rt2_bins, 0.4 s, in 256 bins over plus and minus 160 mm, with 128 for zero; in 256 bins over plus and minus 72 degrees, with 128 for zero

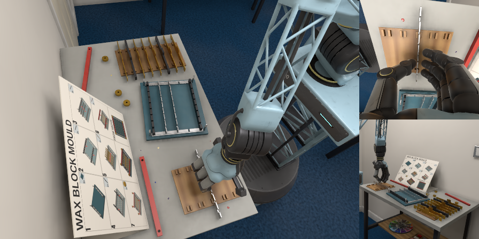R 565 121 867, 9 -1 -100, 98 -16 9, 11, tips 0 -18 176, 30 16 178, 0 16 178, -30 16 178. Camera 836 243 1610, -32 -40 -86, -88 46 11

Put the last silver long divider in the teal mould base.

0 129 128 125 128 128 128 236 128 128 128 128 128 128 128 128 128 128 128 128
